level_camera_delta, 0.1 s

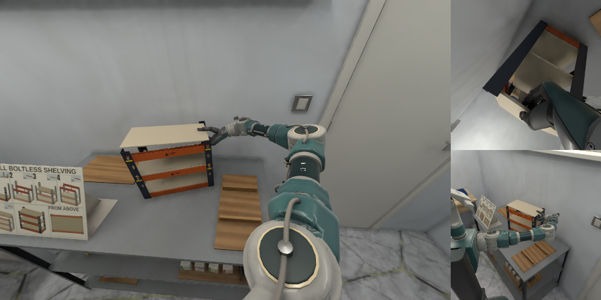R -127 365 645, -94 -34 -1, -34 94 -3, 1, tips 14 40 124, 21 56 124, 3 56 124, -12 54 120, -27 56 109. Base. Head -58 36. Camera 663, 0 60 80, 100 0 0

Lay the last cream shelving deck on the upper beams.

R504500501500500499499t502532483i499488495m501489495r500497499l500500500 B500500500 E500500
